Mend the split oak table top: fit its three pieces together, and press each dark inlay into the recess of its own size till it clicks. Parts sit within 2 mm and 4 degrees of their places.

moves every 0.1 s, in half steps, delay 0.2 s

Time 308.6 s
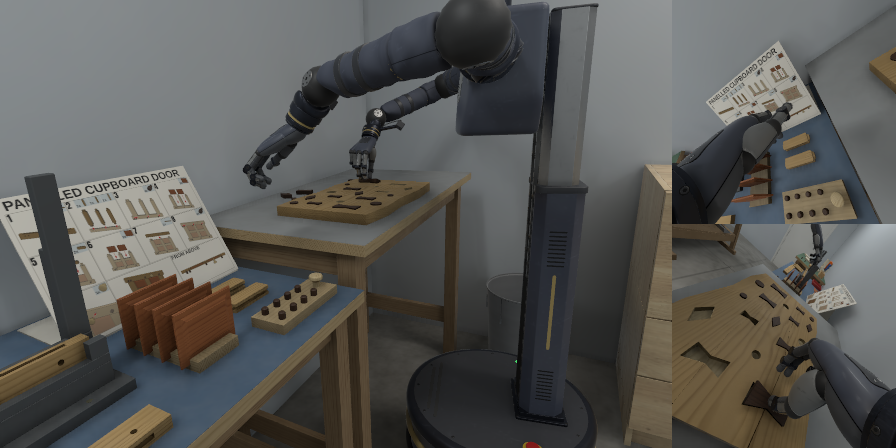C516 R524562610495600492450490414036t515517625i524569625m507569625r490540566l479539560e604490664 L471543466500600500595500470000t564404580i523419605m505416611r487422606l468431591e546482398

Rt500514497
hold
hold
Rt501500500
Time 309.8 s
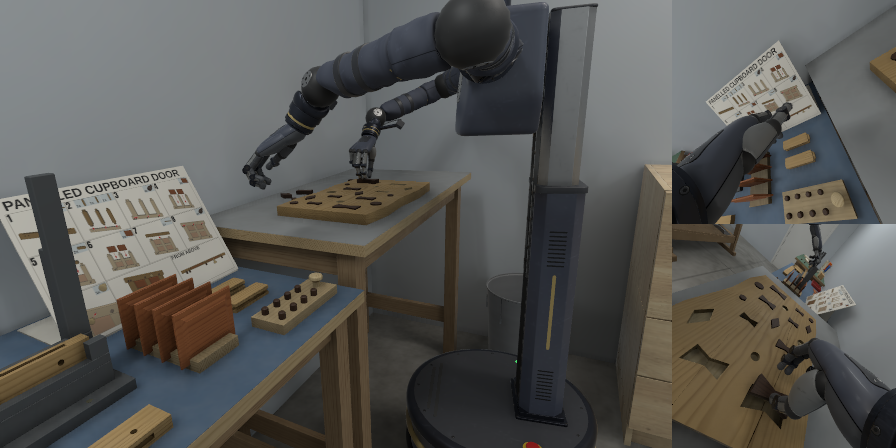C516 R524561609495599491450490414037t515520624i524572625m507573625r490540566l479539560e605490664 L471543466500600500595500470000t564404580i523419605m505416611r487422606l468431591e546482398

R507488517505516497500
R505494511503510498500t500501500
hold
R500500500
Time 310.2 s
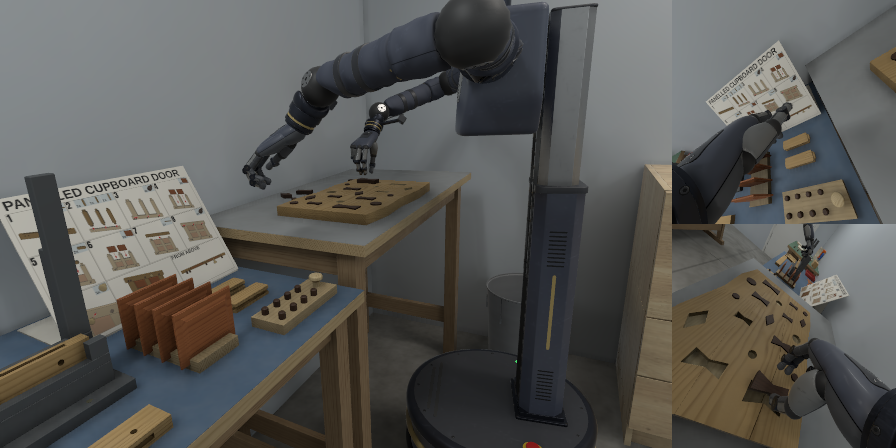C516 R525558613496600494442493419037t515520625i524572625m507573625r490540566l479539560e608488664 L471543466500600500595500470000t564404580i523419605m505416611r487422606l468431591e546482398

hold
R500502500t500505500i500496500m500495500
R500518500t500512500i500488500m500488500
R500532500t500502500i500498500m500499500
R501534502t500507499i500497499m500497499r500500499l500500499
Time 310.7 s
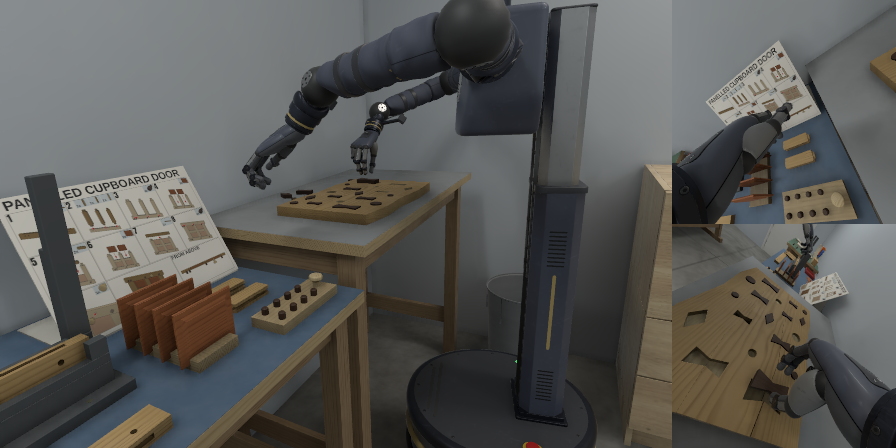C516 R525558613496600495441494419031t515524625i524570625m507570626r490540566l479539560e609488664 L471543466500600500595500470000t564404580i523419605m505416611r487422606l468431591e546482398

R501528502t499504500i500495500m500495500r500501500l500499500
R500516500i500495500m500495500r500501500l500499500
Rt500503500i500496500m500496500l500500501
R500500500t501504499i500500499m500499499l500501500
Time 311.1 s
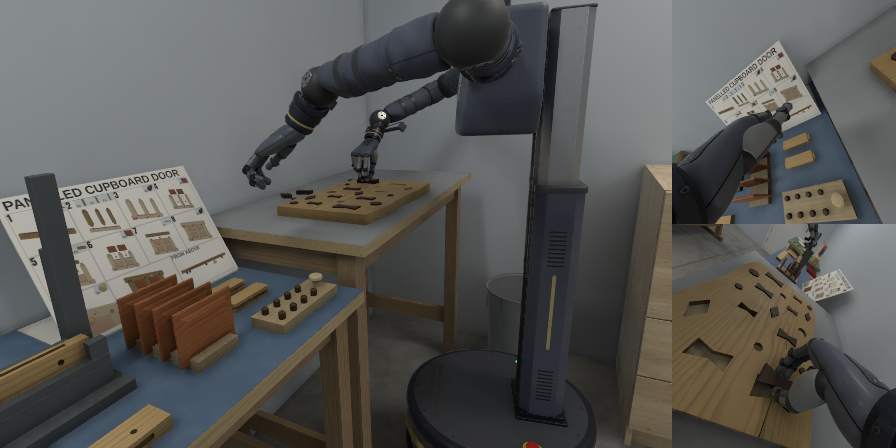C516 R525565613496600495441494419017t515531624i524563626m507563626r490540566l479539560e607490664 L470543466500600500595500470000t564404580i523419605m505416611r487422606l468431591e546482398

Rt501508497i499498499m499497498r500500497l500501498
Rt501512496i499495499m499495498l501500497
Ri499494498r500500497l501500497
Ri499493498m500494498r500500497l501501497
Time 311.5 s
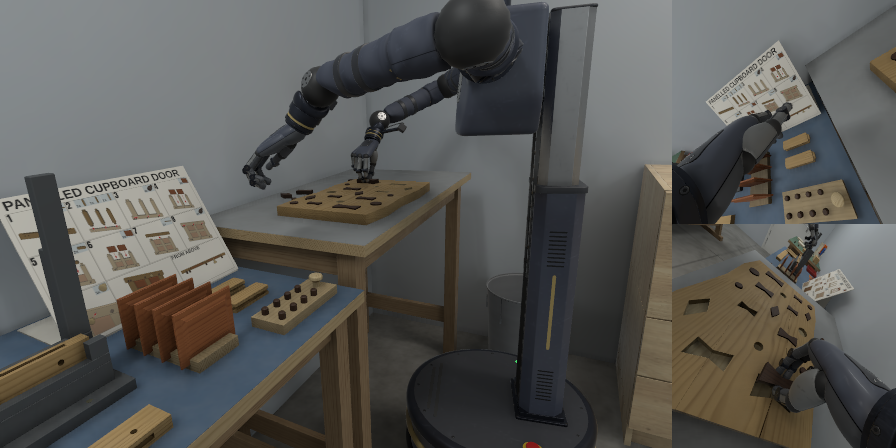C516 R525565613496600495442494419014t515533624i524563625m506562625r490541564l479539559e607490664 L470543466500600500595500470000t564404580i523419605m505416611r487422606l468431591e546482398

Rt501511497r500500497l501500498
R500498500r500500497l500500498
R500490500r500500497l500500498
R501480502500498500500
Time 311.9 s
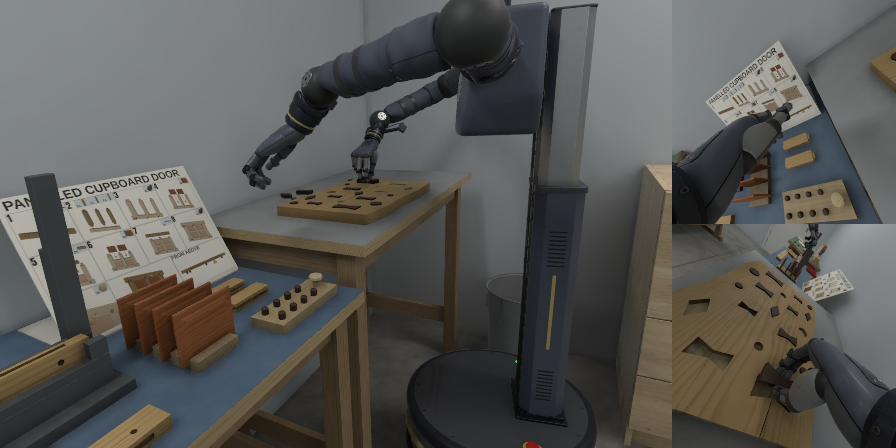C516 R525565613496600495441494419013t515533624i523562625m506562625r490541561l479540555e607490664 L471543466500600500595500470000t564404580i523419605m505416611r487422606l468431591e546482398

R507476510500492500500r500501497l500501498
R512480518500484500500
R511494517500486500500
R505508508500492500500r499501499l500501499
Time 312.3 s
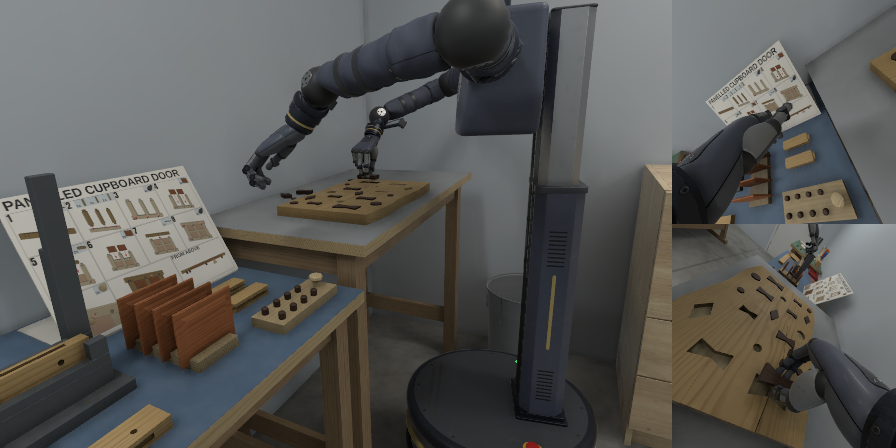C516 R526561614496600495445494417013t515533624i523562625m506561625r490541558l479540553e608489664 L470543466500600500595500470000t564404580i523419605m505416611r487422606l468431591e546482398

R502510503
hold
hold
hold
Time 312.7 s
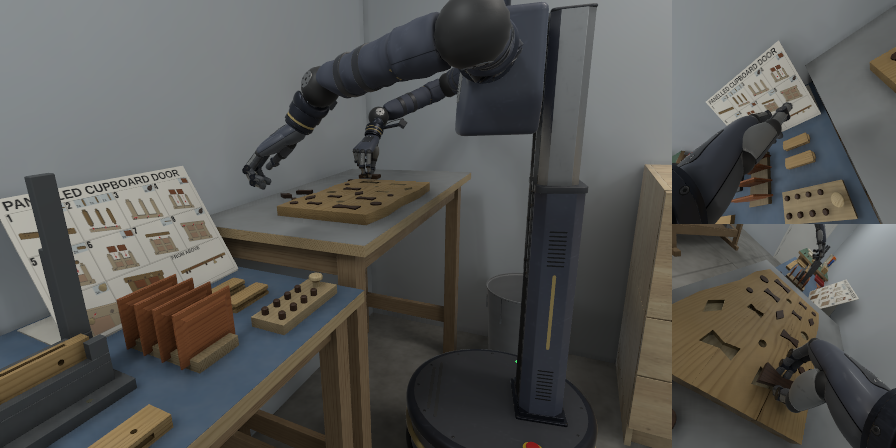C516 R527562616497600495450494414013t515533624i523562625m506561625r490542556l478542551e609489664 L470543466500600500595500470000t564404580i523419605m505416611r487422606l468431591e546482398

R499510498
R499518498
R500518500
R500512500
R502506499
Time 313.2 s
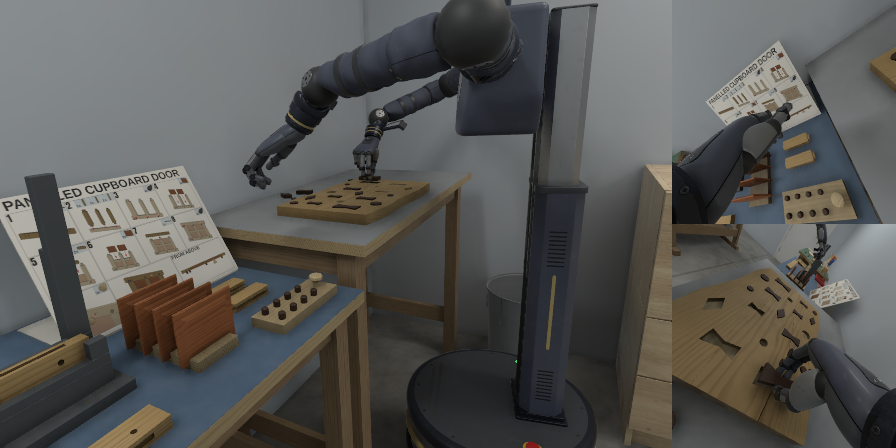C516 R527564616497600495450494414013t515533624i523562625m506561625r490542556l478542551e608490664 L471543466500600500595500470000t564404580i523419605m505416611r487422606l468431591e546482398

R502504499
hold
R500504500
hold
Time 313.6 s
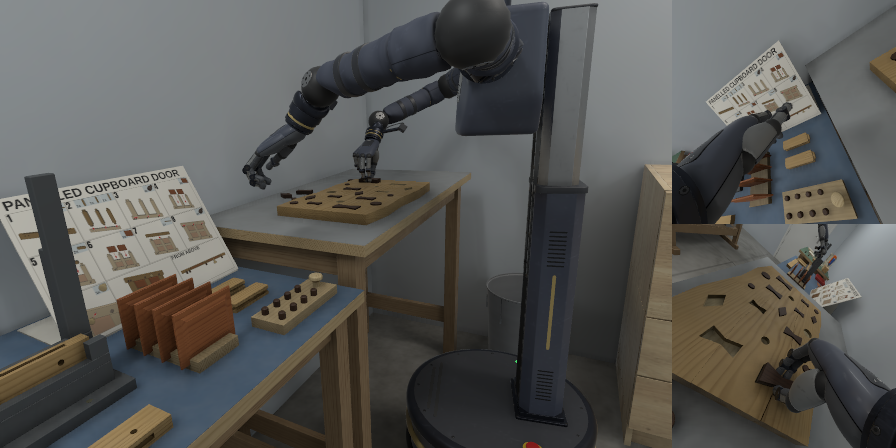C516 R527566616496600495450494414013t515533624i523562625m506562625r490542556l478542551e608491664 L471543466500600500595500470000t564404580i523419605m505416611r487422606l468431591e546482398

hold
R500502500500502500500
hold
R503502501
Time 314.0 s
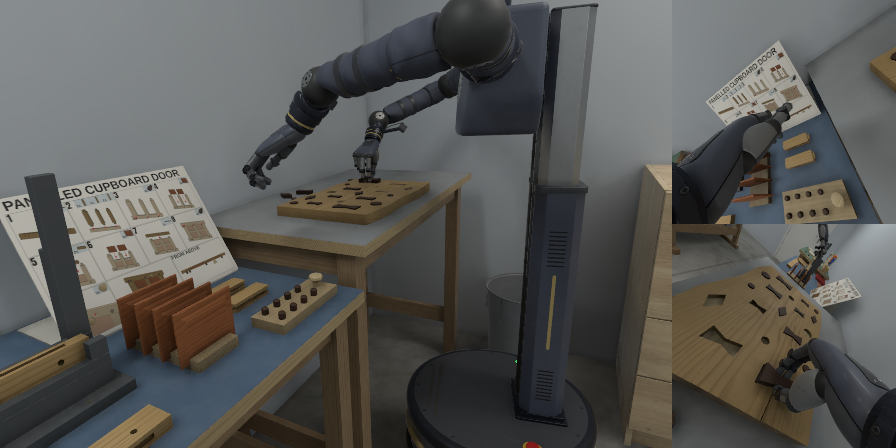C516 R527566616497600495450494414013t515533624i523562625m506561625r490542556l478542551e608491664 L471543466500600500595500470000t564404580i523419605m505416611r487422606l468431591e546482398

Rt500511497r500501499
hold
R501504502
hold
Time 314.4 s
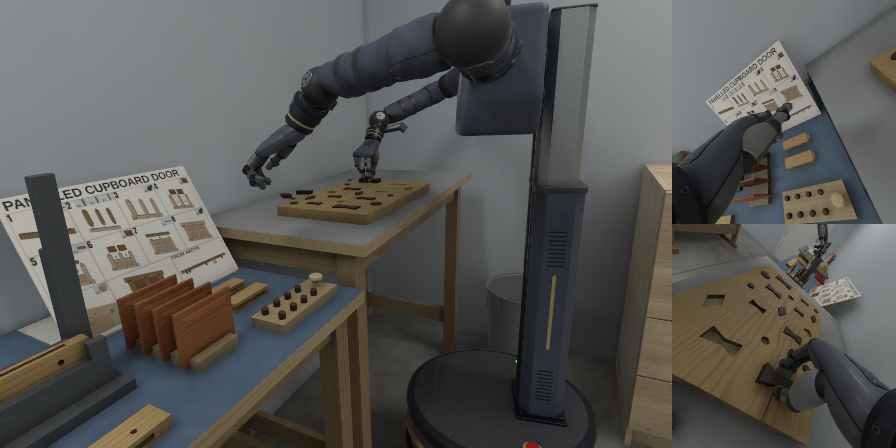C516 R527566616496600495449494414013t514533624i523562625m506562625r490543556l478542551e608491664 L471543466500600500595500470000t564404580i523419605m505416611r487422606l468431591e546482398

hold
R500502500500502500500
R500500500
R500500500500502500500
hold
